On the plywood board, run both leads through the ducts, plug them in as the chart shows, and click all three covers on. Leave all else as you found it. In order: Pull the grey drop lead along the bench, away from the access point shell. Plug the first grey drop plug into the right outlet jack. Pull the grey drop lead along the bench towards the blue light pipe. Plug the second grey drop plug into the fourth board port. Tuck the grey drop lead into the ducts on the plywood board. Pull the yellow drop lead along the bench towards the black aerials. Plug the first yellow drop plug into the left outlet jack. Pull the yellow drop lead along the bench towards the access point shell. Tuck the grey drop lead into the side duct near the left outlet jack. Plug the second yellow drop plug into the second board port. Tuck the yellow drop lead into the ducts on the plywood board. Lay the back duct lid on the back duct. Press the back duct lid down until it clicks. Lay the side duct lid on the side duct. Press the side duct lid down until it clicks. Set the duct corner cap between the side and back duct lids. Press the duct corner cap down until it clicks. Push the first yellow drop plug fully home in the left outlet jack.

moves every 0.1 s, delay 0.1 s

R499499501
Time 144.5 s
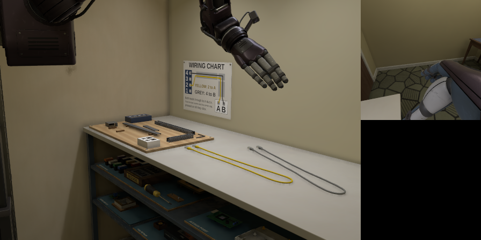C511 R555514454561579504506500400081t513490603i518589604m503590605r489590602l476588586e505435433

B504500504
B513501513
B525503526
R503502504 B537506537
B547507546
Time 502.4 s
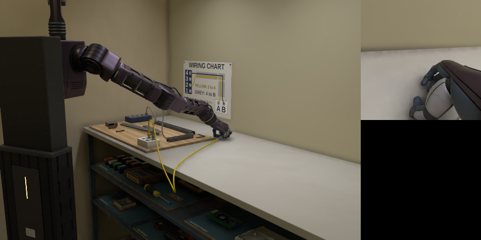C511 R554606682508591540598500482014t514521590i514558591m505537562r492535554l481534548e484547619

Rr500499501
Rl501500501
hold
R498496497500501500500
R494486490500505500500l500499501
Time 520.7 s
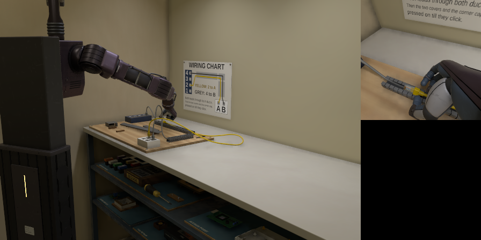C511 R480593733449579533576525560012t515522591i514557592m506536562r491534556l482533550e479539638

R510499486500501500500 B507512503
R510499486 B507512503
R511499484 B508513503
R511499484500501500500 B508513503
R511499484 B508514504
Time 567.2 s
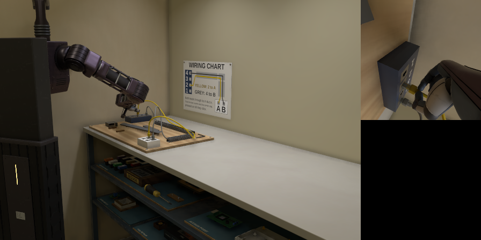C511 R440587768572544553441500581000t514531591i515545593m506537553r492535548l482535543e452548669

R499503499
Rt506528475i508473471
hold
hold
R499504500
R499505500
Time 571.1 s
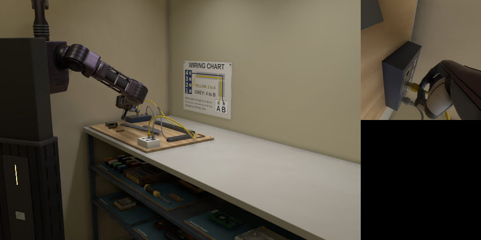C511 R441588767572543554441498581000t513536589i515550593m506537553r491536547l482535543e451549668

R501515499
R501515498
hold
R501515498
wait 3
R501515498
R502516498
hold
hold
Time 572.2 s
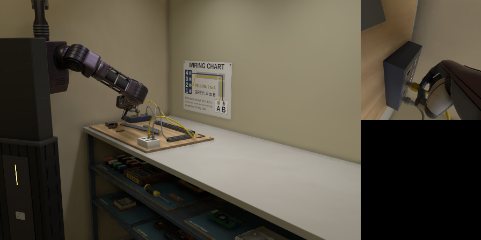C511 R441588767572543554441498580000t513536589i515551593m506537553r491536547l482535543e452549668

hold
R503516499
hold
hold
hold
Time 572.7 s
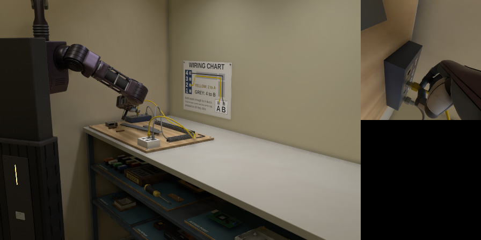C511 R441589767572543554441498580000t513537589i515552593m506537553r491536547l482535543e452549668

R503516499
hold
R503517499
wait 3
R503517498
hold
hold
R502517498
hold
R501518498
hold
hold
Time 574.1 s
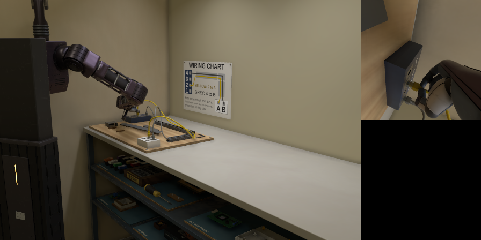C511 R441589767572543554441498580000t513537588i515552592m506537553r491536547l482535543e452549668

R501517499
R501513501
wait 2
R500510502
R500507502
R499504503
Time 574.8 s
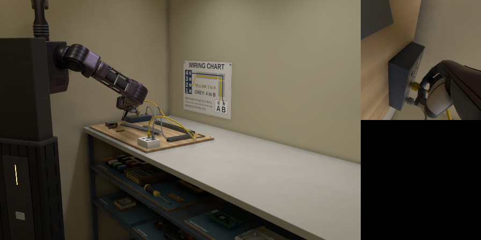C511 R441590766572543554441498581000t513537588i515552593m506537553r491536547l482535543e451550668

R498501503
R498498504
R497496504
hold
hold
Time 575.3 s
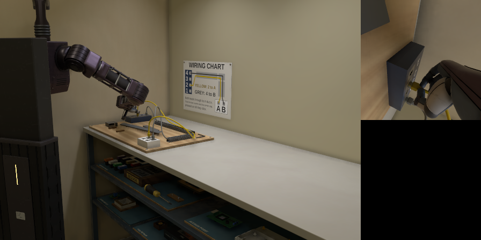C511 R441590767572544553441500581000t514537589i515552593m506537553r491536547l482535543e452549668

hold
R497495502
R498493501
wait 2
R498499499500500500500
hold
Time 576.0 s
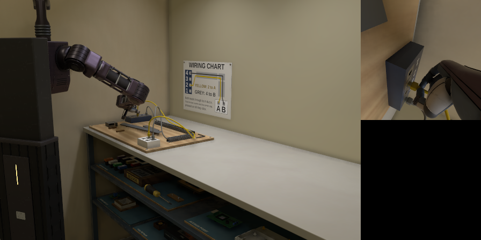C511 R441589767572544553441501581000t515536589i515551593m506537553r491536547l482535543e452548668

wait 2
Rt505523480i508469473
Rt503518485i507471478m500500501r500500501l500500501
Rt501505495i503485491m500499505r500498503l501499503
Rt499492501i500500498m500501506r500499505l501499506
Rt499489502i499505498m500501506r500499504l500499503
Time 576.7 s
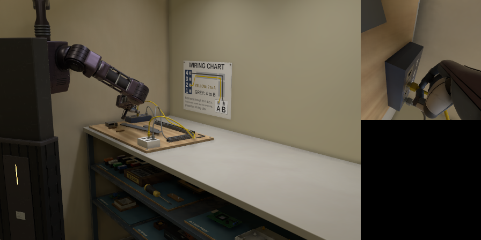C511 R441589767572544553441500581000t516534590i515549593m506537556r491535549l482534545e452548668

Rt499489502m500500505
Rt499494501i499505500m500500502r500500502l500500501
Rt500499499i500501500m500500501
Rt500501499m500499501r500500502
Rl500500501
Rr500500501l500500501
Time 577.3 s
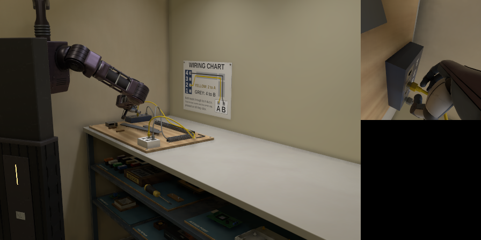C511 R441589767572545553441501581008t514525590i515554591m506536562r491534554l482533549e452548668

Rr500500501
hold
R498499499
R490496494501500500500
R479491487
R474484482498500503500
R475479479495500507500
R481473480492500510500
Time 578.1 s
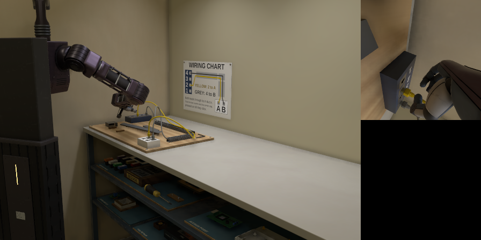C511 R434586762572546553441500581008t514525590i515554591m506536562r491534555l482534549e453548666

R487470483490500513500
R489468485490500514500
R490468486490500514500
R493478490493500510500
R496490496
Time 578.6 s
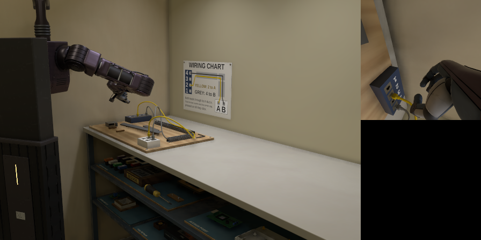C511 R427573753560566545441500580008t514525590i515554591m506536562r491534555l482534549e459538665

hold
hold
hold
hold
B500499497
B497495485
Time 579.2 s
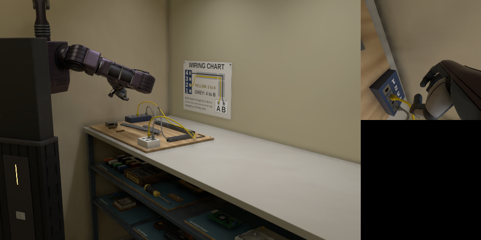C511 R426569752556572542441500581008t514525590i515554591m506536562r491534555l482534549e460537665

B494490467
R501499497500500500500 B491485451
B490482443
B490483444
B492486455
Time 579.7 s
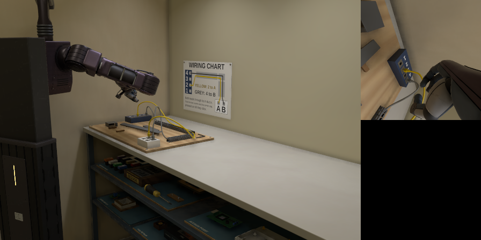C511 R445569735561572533452500588008t514525590i515554591m506536562r491534555l482534549e467536645

B495491472
hold
hold
hold
hold
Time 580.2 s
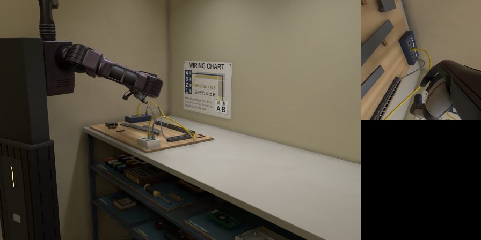C511 R457569722564572528460500592008t514525590i515554591m506536562r491534555l482534549e470537631

hold
hold
hold
hold
R512504494503506504500
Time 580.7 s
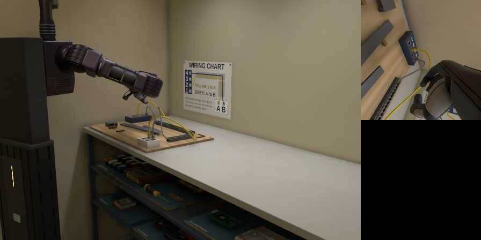C511 R457569722564572528460500592008t514525590i515554591m506536562r491534555l482534549e470536631

R527508487506511509500
R534510484507512513500
R533510484507510515500
R530509485505507516500
R527508486502503518500
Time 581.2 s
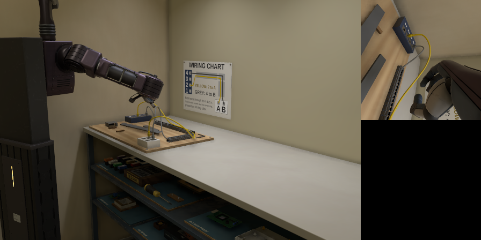C511 R468573717557579525474488596008t514525590i515554591m506536562r491534555l482534549e471536620

R525507488501500519500
R523506488500498519500
R522505489500497519500
R521505489500497518500
R522505489500499519500e501496498
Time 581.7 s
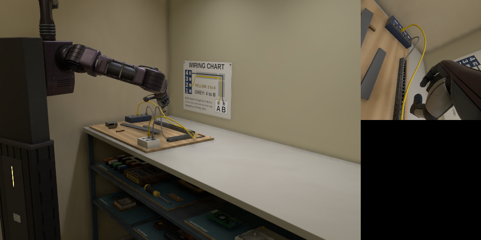C511 R482578710525593526483477596008t514525590i515554591m506536562r491534555l482534549e474528611

R522505489500501519500
R520505490499505518500
R518504491498509515500
R514505492497513512500
R511504494496516508500
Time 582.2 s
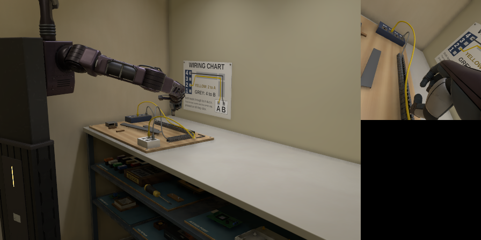C511 R493581704496597525497475597008t514525590i515554591m506536562r491534555l482534549e474528611

R509503495494518506500
R509502496494518505500
R508502496494518505500
R508502496494518505500
R509502496494519504500
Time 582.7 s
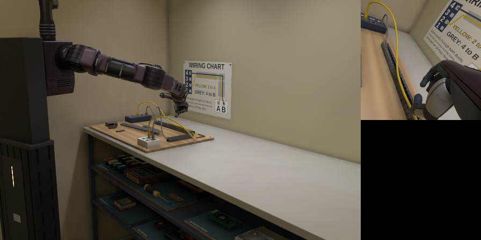C511 R499583701490598518529485594008t514525590i515554591m506536562r491534555l482534549e474526611

R509502496495518504500
R508503496495518505500
R508503496495518505500
R508502496494518505500
R508502496494518505500
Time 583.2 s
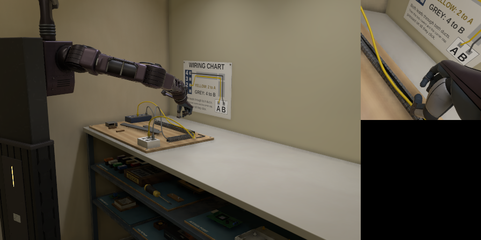C511 R504585698487598512560498580008t514525590i515554591m506536562r491534555l482534549e475525613

R509502496494518504500
R509503496495517504500
R505502497497511503500
hold
R499499500499501500500
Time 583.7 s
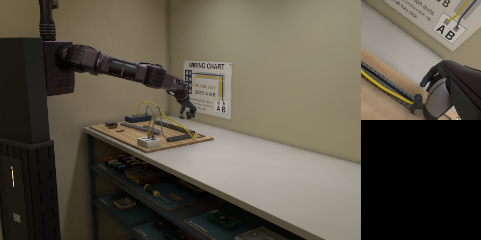C511 R509586697482598508579510560008t514525590i515554591m506536562r491534555l482534549e475526617

hold
R498499500
hold
Rt502498506i502495502
Rt505509507i503490502
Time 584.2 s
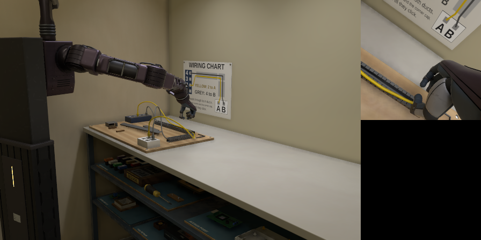C511 R509586696481598507580511559008t514525590i515554591m506536562r491534555l482534549e475526617

Rt504509507
Rt503507505i501490501
Rt501501505i500494502
Rt500497504i500497503
Rt500496504i500501504
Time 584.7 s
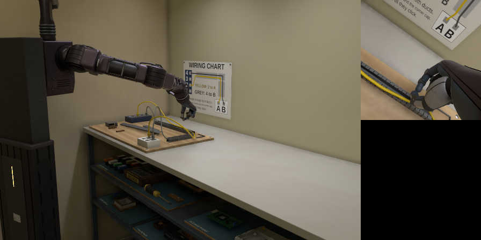C511 R509586696481598507580511559000t519531601i518541595m506536562r491534555l482534549e475526617

Rt500496503i500504505
Rt500496502i500505504
Rt499498501i500505504
Ri500505504
Ri500505503
Ri500504502
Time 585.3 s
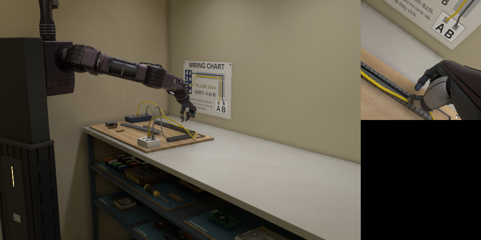C511 R509586696481598507580511559004t518526605i518549604m506536562r491534555l482534549e475526617

Rt500504500i500494500
Rt500506500i500493500
Rt500506500i500495500
Ri500499501
hold
hold
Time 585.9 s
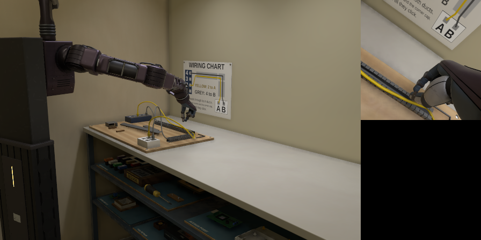C511 R509586696481598507580511559000t518531605i518545605m506536562r491534555l482534549e475526617

hold
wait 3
R503507494501500499500
R506516488502500498500e499501492
R506519488502500497500
R502517493502500497500
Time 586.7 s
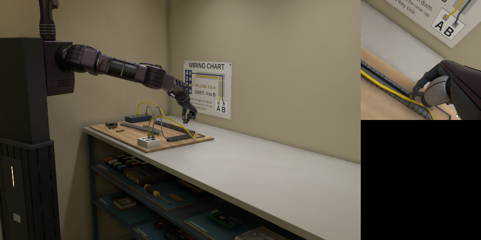C511 R510590694483598509580509559000t518532605i518545606m506536562r491534555l482534549e475526616

R495512504501500498500
R489506513500500498500
R485501519
R483500522499500499500
R482499524498500499500
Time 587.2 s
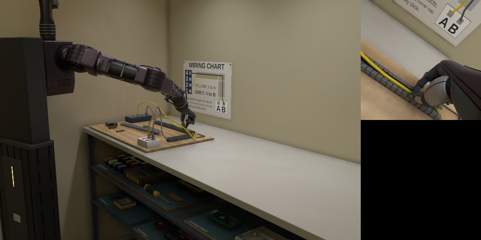C511 R509595696486599510581505559000t518532605i518545606m506536562r491534555l482534549e474529618

R480499526498500498500
R479500527499500498500
R478500528499500498500
R478499528498500498500i500501500
R479499528498500498500e494504526
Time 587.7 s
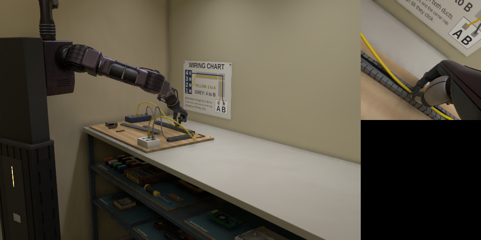C511 R498595711489599508581505559000t518532605i518545605m506536562r491534555l482534549e472533629

R479499528498500498500e493503527
R479499527498499498500e492502527
R478499527499499498500e491503526
R478500527499500498500e489504527
R480500524499500497500e489503525
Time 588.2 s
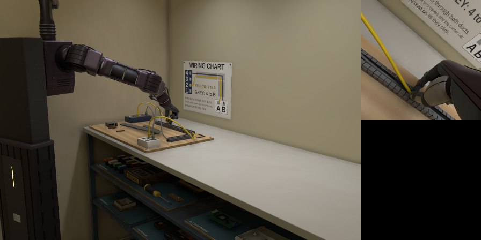C511 R487595725492600504580504559000t518532605i518546605m506536562r491534555l482534549e468534643

R482499523499500497500
R483499522499500497500
R482499521499500497500
R482499521499500497500
R483499520
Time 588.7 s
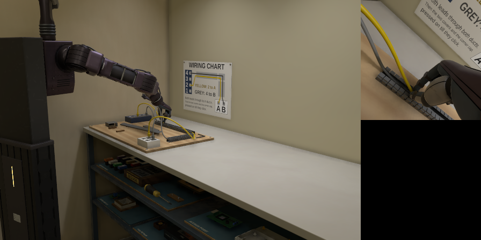C511 R478595738497600502581501559000t518532605i518546605m506536562r491534555l482534549e462536656

R489499513500500499500
R495499505500500499500
hold
hold
R495499505
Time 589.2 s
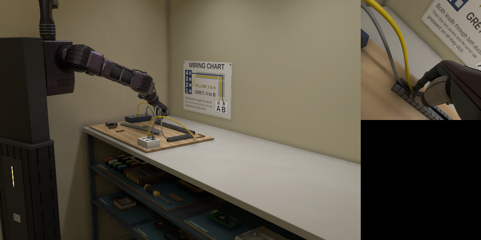C511 R474595743499600501581500559000t518532605i518546605m506536562r491534555l482534549e457536662

R490500512501499500500
R488500515
R487500515501499501500i500499500
R488500512501498501500t501500500
R489501510502498501500
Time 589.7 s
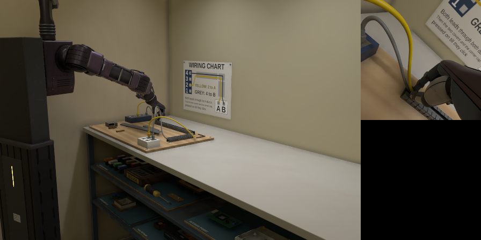C511 R470595749498600502580500560000t517532605i518546605m506536562r491534555l482534549e453537667

R491504507502498501500t502500500
R491506505501498501500i500500499
R491507502500498500500
R492504499t500500501
hold
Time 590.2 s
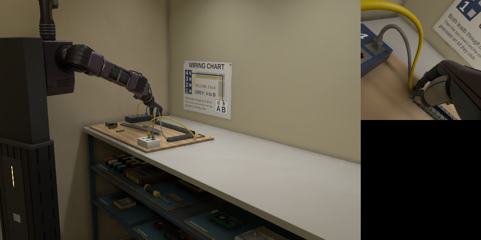C511 R466597752497600504578500563000t518532605i518545605m506536562r491534555l482534549e451538669

Rt499500500i500500501
hold
hold
hold
R499498499
